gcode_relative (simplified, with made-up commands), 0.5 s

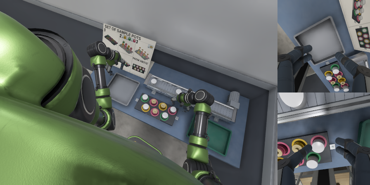R 474 -31 92, 0 -1 -100, 4 -100 1, 54, tips 0 -36 145, 12 35 146, -12 35 146. L 425 431 203, 0 0 -100, 91 -42 0, 53, tips 0 35 145, 12 -34 147, -12 -35 146. Base. Camera 83 35 928, 36 23 -91, 55 -84 0

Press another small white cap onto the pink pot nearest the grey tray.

T1 G91 G1 X82.3 Y-79.8 Z13.7 A0.3 B0.0 C5.7 S54.2
T2 G91 G1 X0.0 Y0.0 Z0.0 A0.0 B0.0 C0.0 S53.2
